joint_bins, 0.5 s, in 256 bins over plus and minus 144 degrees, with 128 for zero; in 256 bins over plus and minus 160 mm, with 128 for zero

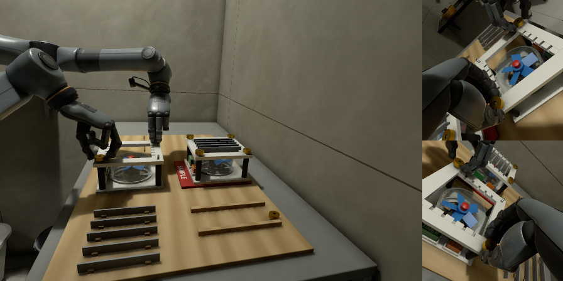R joints 54 28 -63 113 24 -98 81, 532 38 936, 1 -2 -100, 100 -4 1, 22, tips 16 27 124, 25 67 124, 6 65 125, -13 41 58. L joints 69 44 -53 59 108 -81 -70, 674 180 935, 1 2 -100, 4 100 2, 22, tips 17 -27 123, 25 -66 125, 6 -65 125, -13 -42 58. Torso joints 636. Base. Camera 634 -574 1171, 27 91 -31, 96 -26 7

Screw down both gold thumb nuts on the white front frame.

129 140 132 130 152 155 84 67 129 127 128 128 128 128 128 129 128 128 127 132 123 142 120 156 103 153 191 66 128 128 128 128 128 128 128 127 128 128 128 131 127 128 128 128
